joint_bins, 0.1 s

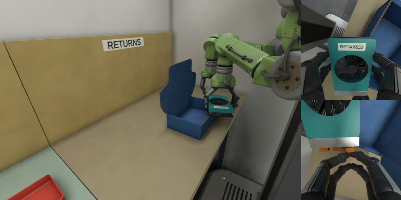R joints -33 -32 31 105 133 129 143, 291 -62 896, 2 0 -100, 91 41 1, 0, tips 17 -7 146, 18 3 146, -18 5 146, -18 -5 146. L joints -48 -36 13 125 134 129 26, 198 65 898, 0 0 -100, 91 41 0, 89, tips 20 54 147, 18 -51 147, -18 -51 146, -18 54 147. Torso joints 835. Base. Camera 61 705 1207, 59 -70 -41, -78 -62 -7

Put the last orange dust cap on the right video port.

126 129 128 127 127 129 130 1 128 129 126 128 127 125 128 127 125 128 129 125 128 128 128 128 128 128 128 150 128 128 128 128 128 128 128 128 128 128 128 128 128 128 128 128
